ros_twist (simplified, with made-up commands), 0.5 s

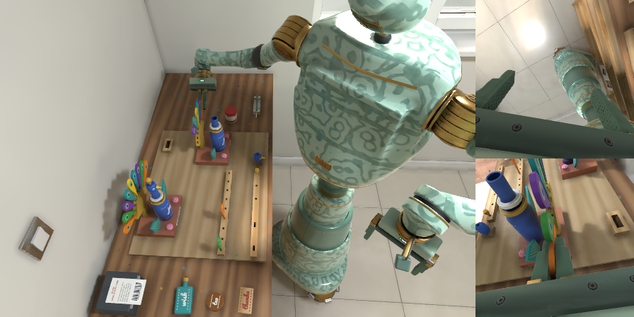R 147 -599 167, 61 54 -58, 66 -75 0, 6. L 291 288 387, 0 0 -100, 0 -100 0, 110. Base. Camera 709 253 1126, -39 -45 -80, -71 70 -5

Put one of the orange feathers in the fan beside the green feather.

right_twist: {linear: {x: 0.019, y: 0.017, z: -0.014}, angular: {x: 0.00, y: 0.00, z: 0.00}}
right_gripper: {position: 0.006}
left_twist: {linear: {x: 0.000, y: 0.000, z: 0.000}, angular: {x: 0.00, y: 0.00, z: 0.00}}
left_gripper: {position: 0.110}
cmd_vel: {linear: {x: 0.000, y: 0.000}, angular: {z: 0.000}}
